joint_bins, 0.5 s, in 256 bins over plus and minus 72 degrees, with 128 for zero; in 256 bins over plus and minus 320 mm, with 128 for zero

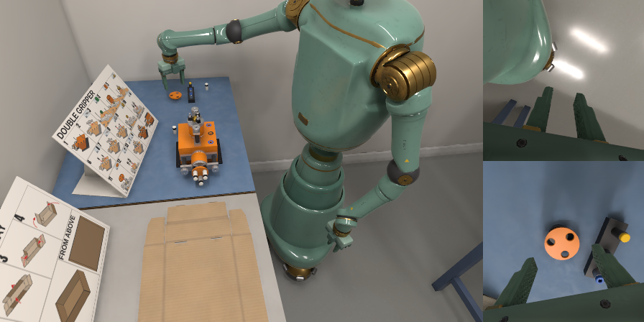R joints 45 51 -28 54 89 -105 -83, 479 -562 873, 0 0 -100, -97 -24 0, 75. L joints -12 19 -35 50 18 -30 36, 74 282 483, 0 0 -100, 2 100 0, 30. Torso joints 377. Base. Camera 729 688 1638, -31 -63 -71, -91 41 3

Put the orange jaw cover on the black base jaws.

129 125 127 121 123 134 122 174 128 128 128 128 128 128 128 68 128 128 128 128
